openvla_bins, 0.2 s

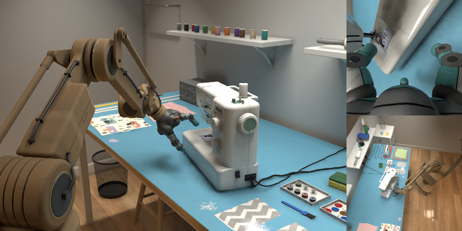R 34 74 1359, 65 64 41, -70 71 0, 111, tips 0 -66 120, 57 33 120, -57 33 120. Camera 600, -2 -95 -31

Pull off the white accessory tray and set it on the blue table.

131 131 143 128 128 128 214 128 128 128 128 128 128 128 128 128
